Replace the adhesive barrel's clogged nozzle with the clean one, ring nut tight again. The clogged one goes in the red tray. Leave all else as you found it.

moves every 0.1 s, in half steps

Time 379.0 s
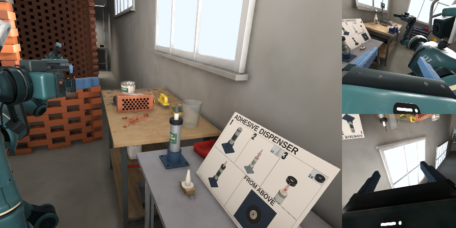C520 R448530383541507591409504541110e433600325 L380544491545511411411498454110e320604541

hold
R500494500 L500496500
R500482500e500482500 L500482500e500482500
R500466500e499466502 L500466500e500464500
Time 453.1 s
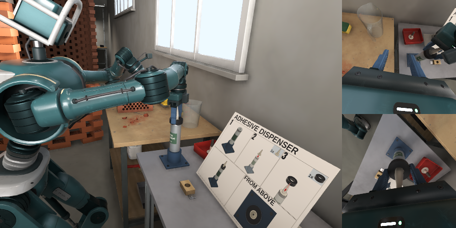C520 R509590472500600499542501591056e491535399 L489565507569572511516500401056e420561560

R500500500502612500500
R500500500502612500500
R500498500502610500500
R500498500502604500500
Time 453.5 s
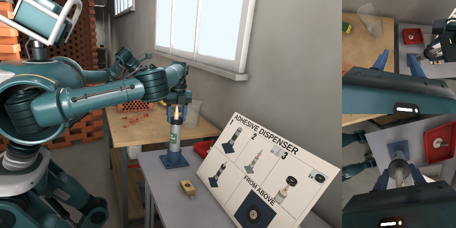C520 R509590472500600500595500530056e490534398 L489565507569572511516500401056e420561560

R500498500500566500500
hold
R500498500500504500500
hold
hold
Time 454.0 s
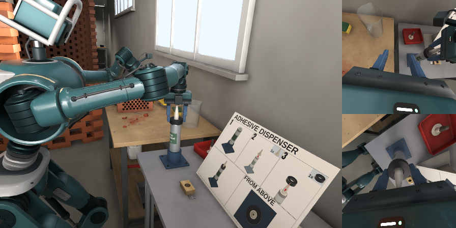C520 R510590472500600500599500511056e490533398 L489565507569572511516500401056e420561560

R500498500500492500510
R500498500500478500500
R500498500500442498500
R500502500500408498500
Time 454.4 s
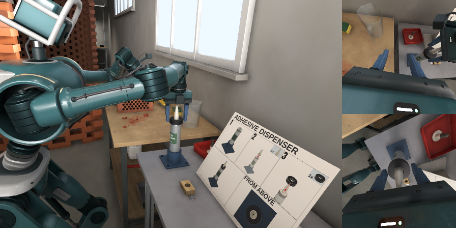C520 R510589472500600500595500532066e490534398 L489565507569572511516500401056e420560560

R500502498500394500500
R500502498498390500500
R500500500498390498500
R500500502500390500500
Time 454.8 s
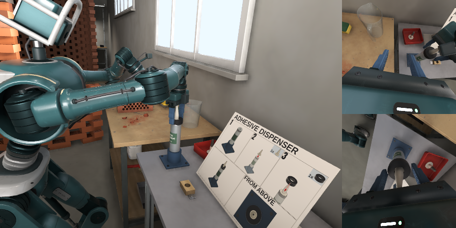C520 R510590472500600500542500591066e491536398 L489565507569572511516500401056e420561560

R500500500500390500500
R500502498500390498500
R500500500500390498500
R500500500498390500500
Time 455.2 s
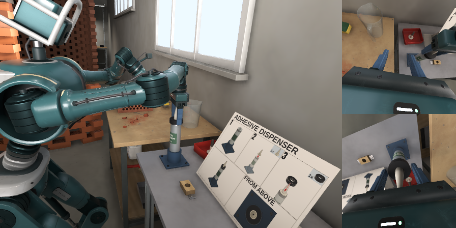C520 R510590472500600500461500592066e491538398 L489565507569572511516500401056e420561560

R500500500498390500500
R500500500500390500500
R500500500500388500500
R500500500500388500500
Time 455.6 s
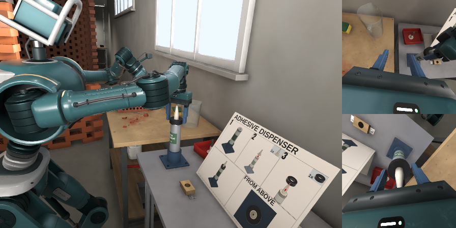C520 R510589472500600500406500533066e491539398 L489565507569572511516500401056e420561560

R500500500500390498500
R500500500500390498500
R500500500500390500500
R500500500500396500500
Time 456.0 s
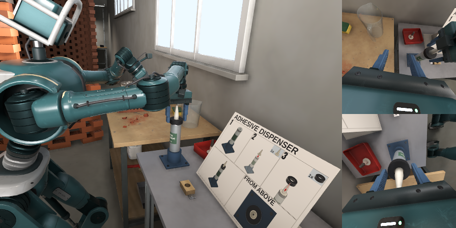C520 R510589472500600500412500453066e492540398 L489565507569572511516500401056e420561560

R500502500500420500500
R500502500500448500500
R500500500500462500500
R500498500500464500500
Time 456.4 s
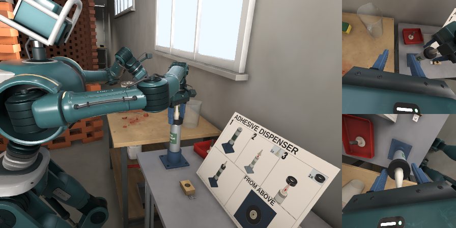C520 R510590472500600500443500418066e492541398 L489565507569572511516500401056e420561560

R500500500500464500500
R500500500500464500500
R500500500500464500500
R500500500500464500500
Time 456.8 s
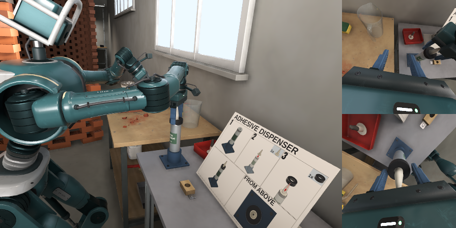C520 R510589472500600500467500405066e492541398 L489565507569572511516500401056e420561560

R500500500498464500500
R500500500498464500500
R500500500500464500500
R500500500500466500479
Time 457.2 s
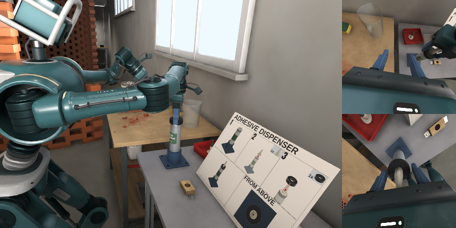C520 R510590472500600500495500400066e492541399 L489565507569572511516500401056e420561560

R500500500500478498500
R500500500500498500500
R498500498500540500500
R500500500500582500500
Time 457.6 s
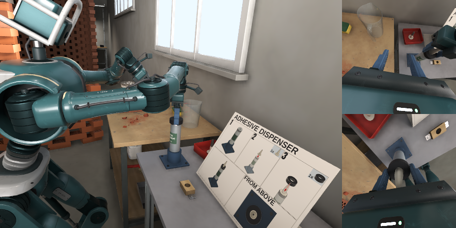C520 R510590472500600500492500400056e492541398 L489565507569572511516500401056e420561560

R500500500500602500500
R500500500502606500500
R500500500502606500500e499492494
R500500500502606500500
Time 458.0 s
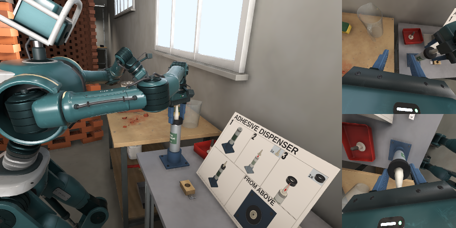C520 R510590472500600500424500435056e492540398 L489565507569572511516500401056e420561560

R500500500500606500500
R500500500500606500500
R500500500502604500500
R500500500502604500500
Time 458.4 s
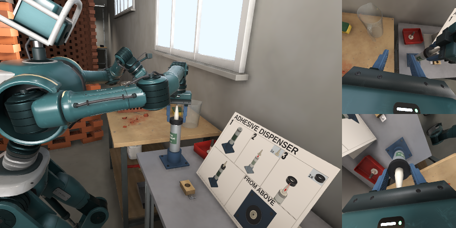C520 R509590472500600500400500507056e491539398 L489565507569572511516500401056e420561560

R500500500500606502500
R500500500500606502500
R500500500502606502500
R500500500502606500500
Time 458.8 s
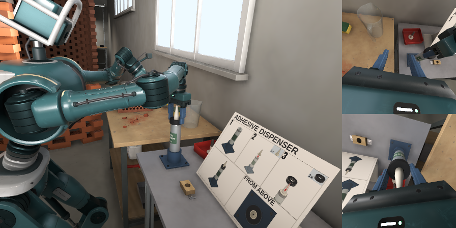C520 R509590472500600499436501576056e491538398 L489565507569572511516500401056e420561560

R500500500502604500500
R500498500502604500500e498488498
R500498500502606500500
R500498500504606501500
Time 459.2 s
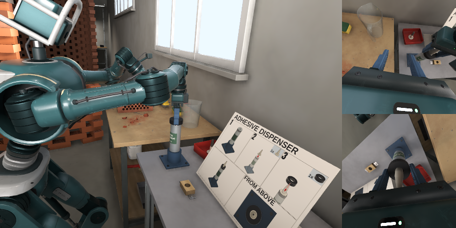C520 R509590472500600499509501600056e491536399 L489565507569572511516500401056e420560560

R500498500504606501500
R500498500502600500500
R500498500502572500500
R500498500502540500500
